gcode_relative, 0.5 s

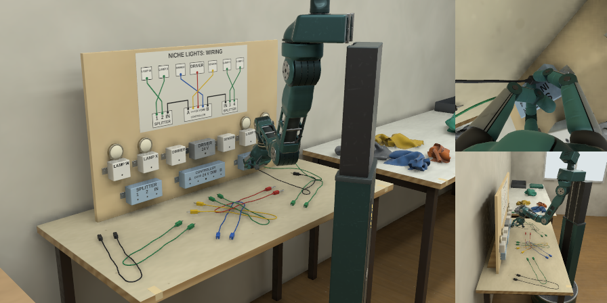R 369 -400 61, 53 -42 -74, 72 -24 66, 21, tips 0 29 105, 12 7 148, -12 7 148. Base. Camera -265 1594 735, 34 -90 -28, -94 -35 -1

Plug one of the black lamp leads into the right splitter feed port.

G91 G1 X-9.9 Y5.4 Z0.0 A0.0 B0.0 C0.0 S6.1
M100 (thumb) 0.0 -0.6 -0.5
